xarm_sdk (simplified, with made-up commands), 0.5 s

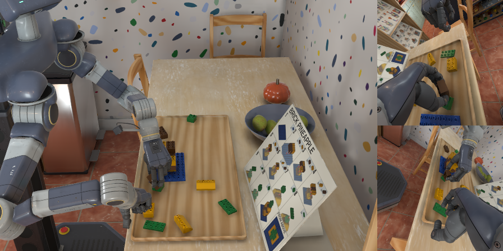R 340 -341 829, 0 0 -100, 26 97 0, 20, tips 17 23 106, 17 72 107, 6 43 74, -10 40 66, -22 39 59. L 388 -137 801, -3 -1 -100, -41 91 0, 26, tips 16 -25 124, 24 -67 125, 6 -66 125, -10 -40 60, -21 -40 54. Base. Camera 512 -1270 1734, 0 84 -54, 100 -1 -2
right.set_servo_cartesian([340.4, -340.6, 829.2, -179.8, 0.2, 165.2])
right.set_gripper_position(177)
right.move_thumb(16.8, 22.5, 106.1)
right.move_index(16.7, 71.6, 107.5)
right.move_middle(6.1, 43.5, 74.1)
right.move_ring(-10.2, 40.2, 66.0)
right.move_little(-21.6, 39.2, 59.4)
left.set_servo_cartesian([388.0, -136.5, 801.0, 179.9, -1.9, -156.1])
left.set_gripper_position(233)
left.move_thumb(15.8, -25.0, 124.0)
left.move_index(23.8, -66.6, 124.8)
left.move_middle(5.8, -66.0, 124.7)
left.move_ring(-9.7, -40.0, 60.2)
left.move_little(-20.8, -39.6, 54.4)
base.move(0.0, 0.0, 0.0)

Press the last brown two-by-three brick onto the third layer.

right.set_servo_cartesian([340.7, -340.5, 829.1, -179.8, 0.2, 165.2])
right.set_gripper_position(176)
right.move_thumb(16.8, 23.1, 105.7)
right.move_index(16.6, 71.7, 107.5)
right.move_middle(6.0, 43.5, 74.2)
right.move_ring(-10.2, 40.2, 66.2)
right.move_little(-21.4, 39.2, 59.5)
left.set_servo_cartesian([415.1, -160.1, 800.1, 179.8, 32.4, -156.1])
left.set_gripper_position(103)
left.move_thumb(17.0, -45.4, 118.1)
left.move_index(22.8, -57.5, 122.2)
left.move_middle(5.4, -55.9, 120.8)
left.move_ring(-9.7, -41.7, 56.4)
left.move_little(-21.1, -40.6, 51.1)
